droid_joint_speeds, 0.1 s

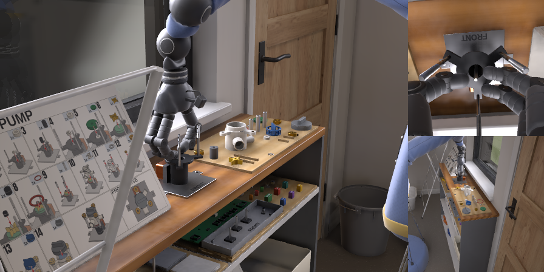R joints 121 -1 -114 101 -61 26 107, 650 207 934, 0 0 -100, 9 100 0, 19, tips 0 -22 159, 15 20 160, -15 20 160. Torso joints 579. Camera -175 1274 1427, 54 -78 -32, -82 -57 0

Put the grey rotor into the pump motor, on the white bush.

[0.04, 0.01, 0.03, -0.01, -0.03, 0.05, -0.02, 0.88, 0.000, 0.000, 0.000, 0.000, 0.000, 0.000, 0.000, 0.000, 0.000, 0.000]
